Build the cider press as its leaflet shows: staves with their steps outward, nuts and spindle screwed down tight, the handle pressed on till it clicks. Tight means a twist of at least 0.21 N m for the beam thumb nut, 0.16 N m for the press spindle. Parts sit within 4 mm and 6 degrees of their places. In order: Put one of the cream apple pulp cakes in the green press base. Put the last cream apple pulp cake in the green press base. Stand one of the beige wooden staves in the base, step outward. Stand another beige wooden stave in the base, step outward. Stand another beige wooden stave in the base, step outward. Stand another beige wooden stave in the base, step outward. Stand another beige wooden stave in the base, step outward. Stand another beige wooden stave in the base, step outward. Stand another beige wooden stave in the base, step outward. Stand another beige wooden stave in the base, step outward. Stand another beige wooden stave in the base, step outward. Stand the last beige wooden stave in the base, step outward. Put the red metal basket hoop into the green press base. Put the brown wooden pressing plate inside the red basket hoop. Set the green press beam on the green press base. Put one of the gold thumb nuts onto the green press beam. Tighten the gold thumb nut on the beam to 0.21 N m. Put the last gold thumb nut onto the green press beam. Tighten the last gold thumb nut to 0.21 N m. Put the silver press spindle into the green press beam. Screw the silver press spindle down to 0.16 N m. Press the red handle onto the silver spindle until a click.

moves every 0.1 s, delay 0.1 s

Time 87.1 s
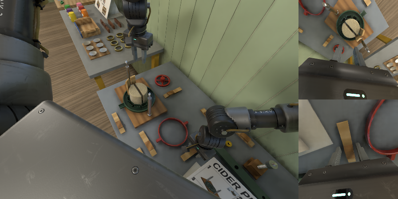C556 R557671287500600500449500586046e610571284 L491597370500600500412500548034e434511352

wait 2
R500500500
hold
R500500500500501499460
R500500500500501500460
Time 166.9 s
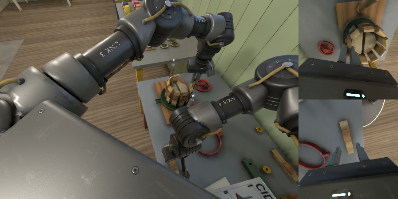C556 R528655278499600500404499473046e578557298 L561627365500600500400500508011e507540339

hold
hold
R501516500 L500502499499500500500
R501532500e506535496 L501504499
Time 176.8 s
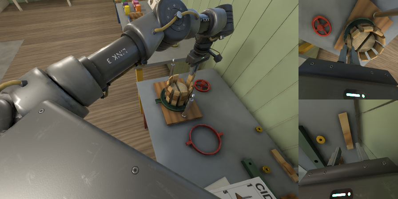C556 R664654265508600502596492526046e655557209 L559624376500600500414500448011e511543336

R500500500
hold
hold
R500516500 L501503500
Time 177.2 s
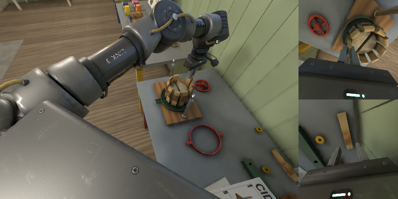C556 R664655264509600502596491526046e655557210 L559628375500600500414500448011e510545337

R501531500 L500507499499500500500
R502538499 L501511499
R503533500 L501513500
R502526500501500500500 L500517500
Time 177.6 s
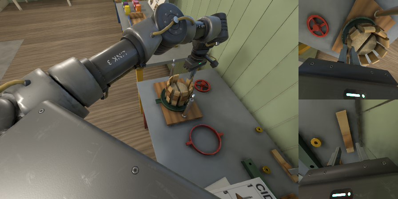C556 R665665264508600502596492526046e654563212 L559631375500600499414500448011e511548336

R501519501 L499519500
R501510500 L499514500
hold
hold
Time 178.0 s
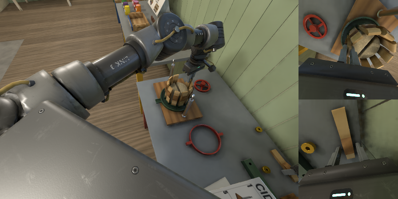C556 R665672264508600502596491526046e654566214 L559637375500600499414500448011e512551336

hold
hold
R499500500500500500460 L500500500500500499523
R499500500500500500460
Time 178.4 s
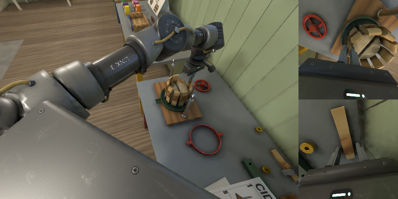C556 R665672264508600503596491526046e654566214 L559636375500600499414500448011e511551336

R500500500500500500460
R500499500500500500460 L500500499500500500500
hold
hold
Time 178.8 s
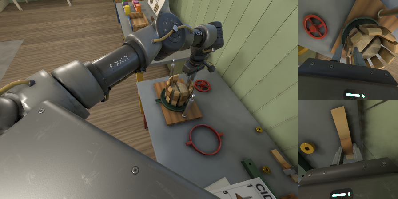C556 R665672264508600503596491526027e654566214 L559637375501600499414500448034e511551336

hold
hold
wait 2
R498483502502496501500 L500481500
R495467505504491501500 L501464498498502499500
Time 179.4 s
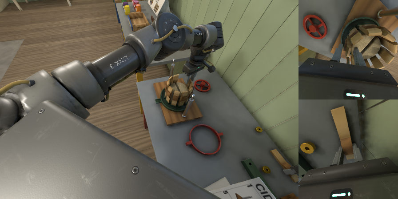C556 R665672264508600502596491526027e654566214 L559637375501600499414500448034e511551336

R489462510508482502500 L506453492494510494500
R481470515511473502500 L511459481489519490500
R476479521513467502500e501491480 L517467473487525487500
R475483525514465501500e501491486 L522475466486527485500
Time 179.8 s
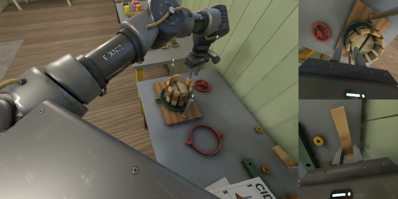C556 R661659269504599515586489549027e655560205 L562621371508599490407504462034e507539340

R474485527515464501500e500496488 L524479461486528484500
R473485527515464500500e500499492 L525480458486528483500
R472485528515465499500e500499497 L524478456487528483500
R473486527516465497500 L524480455487527482500
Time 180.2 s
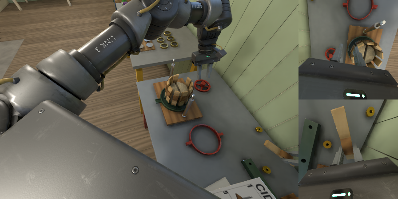C556 R652654277494595531560479577027e655559202 L570614358519594470402517492034e504536341

R472486528516465496500 L524479454487527481500
R471486527516465496500 L521481457488525482500
R470486527517465495500 L514487471492516488500
R470485526517466494500 L506494487496507494500
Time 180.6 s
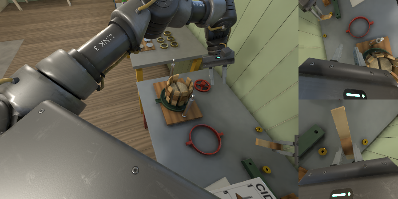C556 R641649288481588543519460590027e655559203 L578605341525582448411540521034e504535340

R469485526518466493500
R468484526518466493500e500499515 L499500500
R468485525519466493500e500499518
R468484524519466493500
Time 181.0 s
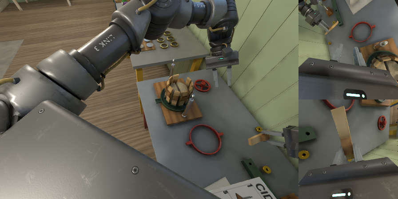C556 R630643298467580551476441577027e655559207 L580604338526579444414546525034e504536340

R468484523520467493500
R468483522520468493500
R468484522521469493500
R467484521521469494500
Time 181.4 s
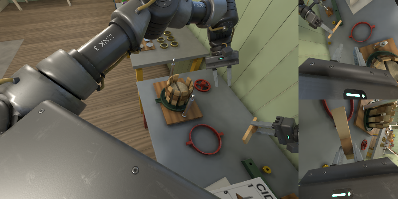C556 R618637307451570552442429541027e655559214 L580603338526579444414545525034e504536341

R467484520522469494500
R468483520522469494500e494496529
R467483519523469495500e493496532
R467483519523470496500e492496535
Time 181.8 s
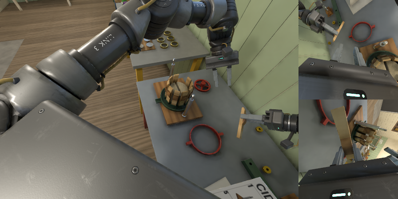C556 R604630316434560546428431487027e652558228 L580604338526579444414545525034e504536341

R467485517523470497500
R467483517524470498500
R468483516524471499500
R469484515523473500500
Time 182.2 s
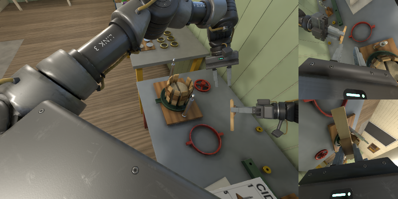C556 R591623323420550533441445441027e648557241 L580604338526579444414545524034e504536340

R479489510516482500500
R490495504507492500500
hold
hold
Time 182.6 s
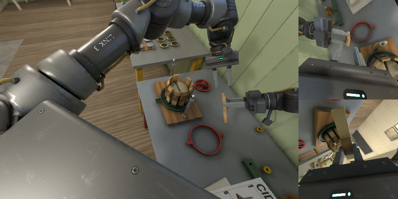C556 R585620326414545525455458421027e646557247 L580604338526579444414546524034e504536340

hold
hold
hold
R500501501
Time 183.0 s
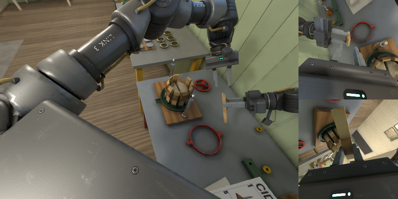C556 R585620326414545525455458421027e645557247 L580604338526579444414545525034e504536341

hold
hold
hold
R499499500 L503510493500500501500
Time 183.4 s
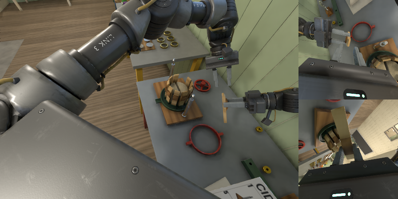C556 R585620327414545525455458421027e645557247 L580604338526579444414545525034e504536341

L506521485499499502500
L508527481
L508524483
R500500500 L506518487
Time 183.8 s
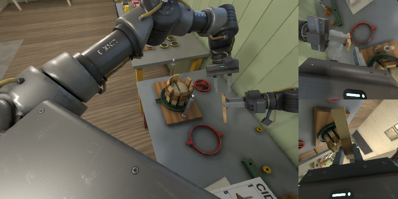C556 R584620327414545525455458421027e645557247 L582611333525579443413544523034e506540340

L504513490
L502507494
L501503497
hold
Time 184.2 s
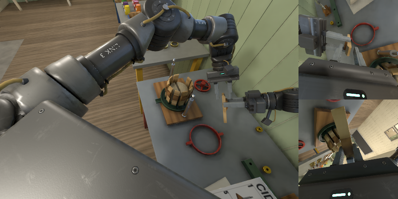C556 R585620327414545525455458421027e645557247 L584616329525579443413544523034e507544339

hold
L500499500500500500466
hold
hold
hold
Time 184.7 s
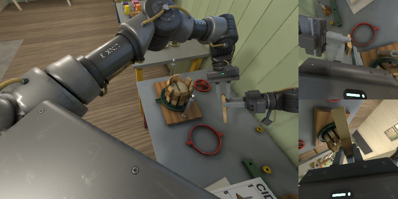C556 R585620326414545525455458421027e645557247 L584616329525579443413544523015e507544339

L500500500
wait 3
R499500500500500500519
hold
hold
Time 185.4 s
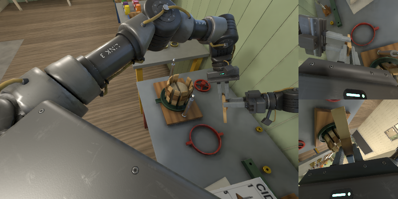C556 R585620327414545525455458421028e645557247 L584616329525579443413544523011e507544339

hold
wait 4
R512494496 L487505507501496502500
R522488494 L476510516502491505500
R520489494 L471509532503482509500
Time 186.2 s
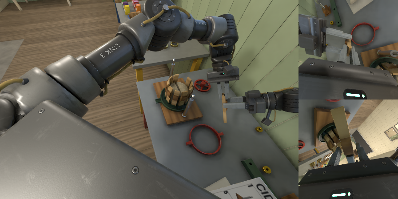C556 R587619326414545525455458421046e646555245 L581617331525580445412542521011e502544343

R508494498 L476503543505474513500
L483496553507468515500
L488491558508467514500
L490488560508466513500
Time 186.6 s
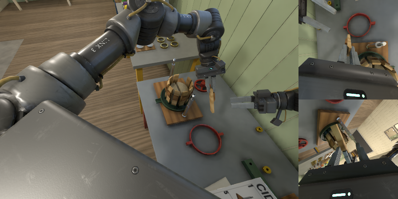C556 R591617325414545525455458421046e647554244 L574618345528586457404529497011e497543346

L489488560509466512500
L487488559510466511500
L485488556510467510500
L482491551510467511500
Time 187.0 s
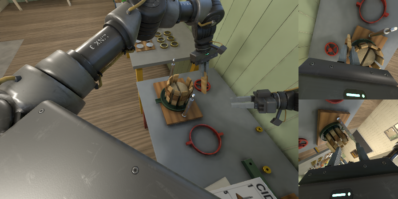C556 R591617325414545525455458421046e647554244 L569613370527595483414516453011e499538345

L478494544509467513500
L474499532507468515500e522500485
L471505520505469516500e520502485
L473518507500472514500e515509488
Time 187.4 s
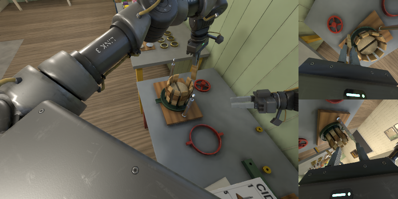C556 R590617325414545525455458421046e647554244 L560612385514599502439510422011e506538339

L478530497495477511500e513519491
L486535494495486507500
L493532496
L499520498
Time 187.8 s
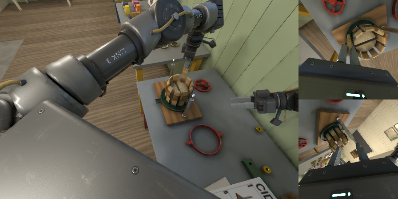C556 R590617325414545525455458421046e647554244 L553622385500600500461500408011e510545337

L500509499
hold
hold
hold
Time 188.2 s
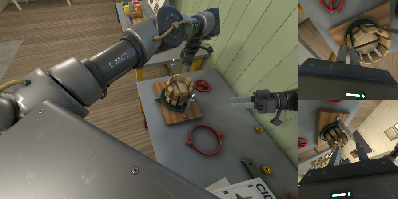C556 R591617325414545525455458421046e647555244 L553626385500600500461500408011e510547337

L498503496500499499500
L496506492
L495508491
L496509493
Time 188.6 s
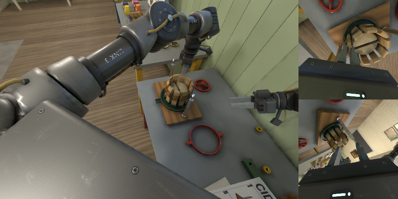C556 R590617325414545525455458421046e647555244 L552628383501600500462500408011e507546340

L498511495
L500513497499500500500
L500516499
L500518500
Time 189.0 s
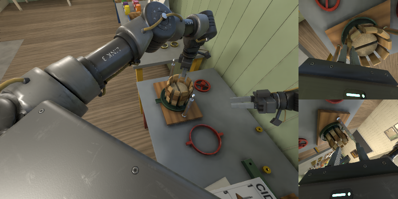C556 R590617325414545525455458421046e647555244 L551632382501600500462500408011e504547342

L500513500
hold
hold
L500500500500500499523
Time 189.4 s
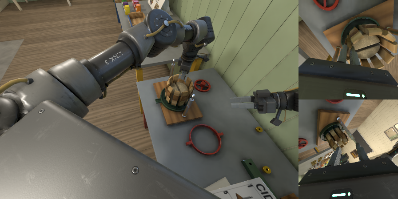C556 R591617325414545525455458421046e647555244 L551636382501600499462500408011e506551341

hold
L500500500
L500500500500500500500
hold
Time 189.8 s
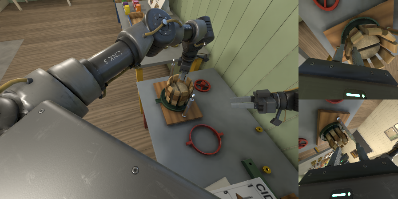C556 R591617325414545525455458421046e647555244 L551636382501600499462500408034e505551342

hold
hold
hold
hold
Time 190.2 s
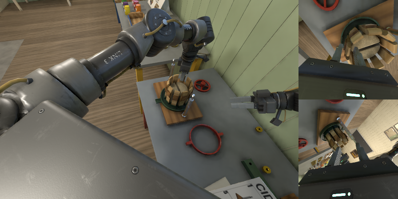C556 R591617325414545525455458421046e647555244 L551636382501600500462500408034e505551342

R500513495502494491490 L500490500
R500525489504488481500 L500479500
R500532486506483475500 L500472500
R502532485506482474500e487475523 L499474499
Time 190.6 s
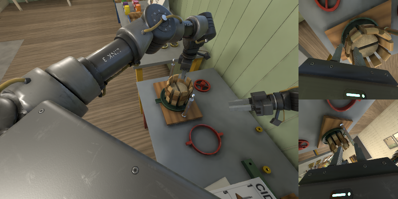C556 R590623322420557519457467416036e645551247 L551632382501600500462500408034e504548342

R504531486506482474500e488484520 L499483500
R505530486506482474500e488490518 L500492500
R506529487506481475500e489494517
R507528487505480475500e488496518
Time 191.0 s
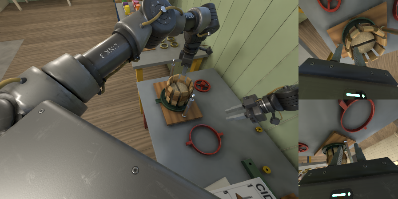C556 R592635317440579507471487405036e641545255 L551626382501600500462500408034e504544342

R507526488505480475500e486497519
R507525488505480475500e486497519
R508525488504479476500e485498520
R509524488504479476500e483499521
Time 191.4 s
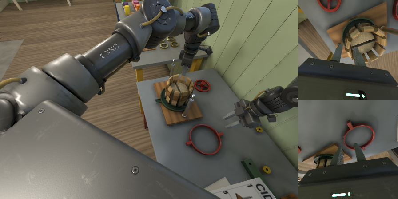C556 R595646312467594501495499400036e636544262 L551626382501600500462500408034e504544342

R510524489503479476500e480500523
R508521490503480477500e481507521
R505514493502487484500e487509514
R502505497501494493500e497506504
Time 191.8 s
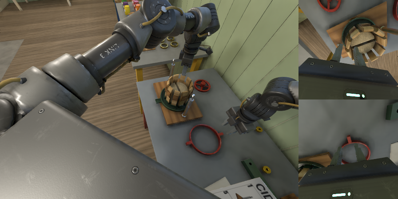C556 R598654308497600500522501403036e629544270 L551626382501600500462500408034e504544342

hold
hold
hold
hold
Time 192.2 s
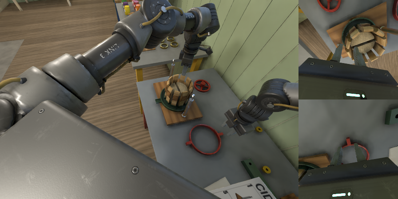C556 R598655308500600500525500403036e628546271 L551626382501600500462500408034e504544342

R499516500
R499532500
R500540499
R500534500
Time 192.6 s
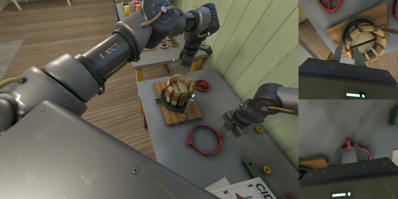C556 R598662308500600500525500403036e628550272 L551626382501600500462500408034e504544342

R500526500
R499519500
R500511500
hold
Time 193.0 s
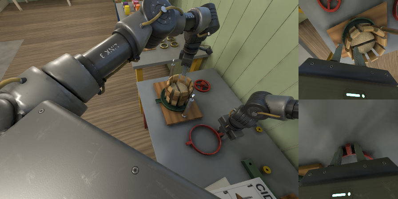C556 R598672308500600500525500403036e626559273 L551626382501600500462500408034e504544342

hold
hold
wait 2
R500499500500500499464
hold
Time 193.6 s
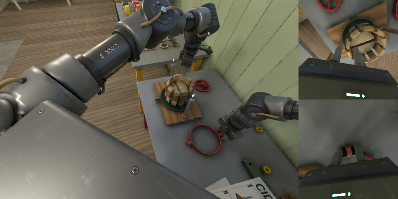C556 R598672308500600500525500403036e626560273 L551626382501600500462500408034e504544342

hold
hold
hold
hold
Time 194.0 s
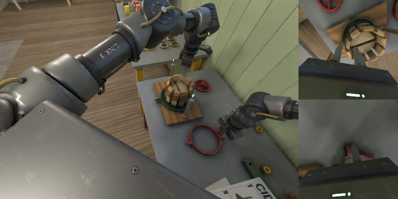C556 R598672308501600500525500403014e626559274 L551626382501600500462500408034e504544342

hold
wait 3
R500482501500501501500 L483483492499499501500
R500463503 L467465485499499502500e449459526
R501445510499502502500 L455452477e434444528
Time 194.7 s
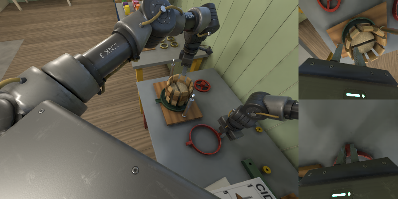C556 R598671308500600500524500403013e626558273 L549625381500600499462499408034e501542343

R500438515498504503500 L452454469e436445518
R503436522498505504500 L454459463e438450510
R505437526499505505500 L456463461e441457505
R506439528500505505500 L457467458499501499500e443466502
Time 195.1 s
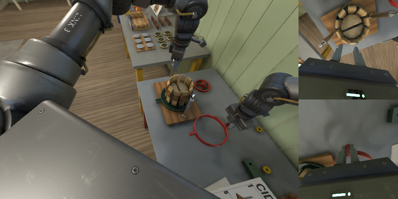C556 R600646314497600499519499402013e628539272 L531607369500600500462500407034e472518352

R504439529500505504500 L457472460500501499500e447471499
R500439530500504504500 L470482472e465480497
R495439531500504503500 L485491487
R487445533500504499500
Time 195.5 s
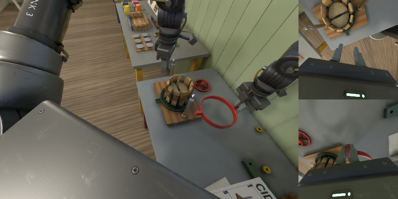C556 R601626324492600499514500401013e625529272 L518598357501600501461501408034e458511352

R478451536500505495500
R468457537500506492500 L500501500499500500500
R464460535501506492500
R473473523
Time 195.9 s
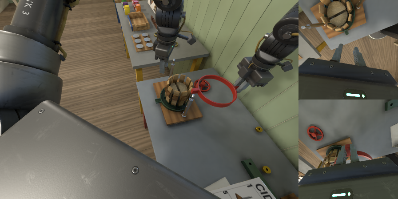C556 R593607337496600499508500400013e609519279 L517597357501600500462500408034e457510351

R488488510 L500499499
hold
R503501499500500501500
hold
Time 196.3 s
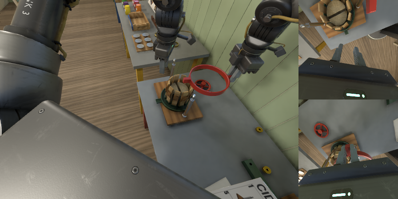C556 R587600343501600500505500400013e600515283 L518597356501600499462500408034e458510352

R498499500
hold
L497500500
hold
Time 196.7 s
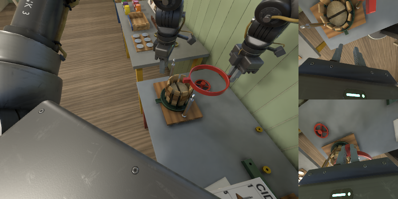C556 R587600343501600500505500400013e600515283 L518597356501600499462500408034e458510351

hold
hold
R499499500500500501500
hold
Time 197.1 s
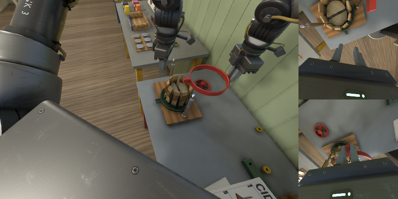C556 R587600343501600500505500400013e600515283 L517597357501600499462500408034e457510352

B500500504
B500500516
B500500534
R497499500 L497500500 B500500549
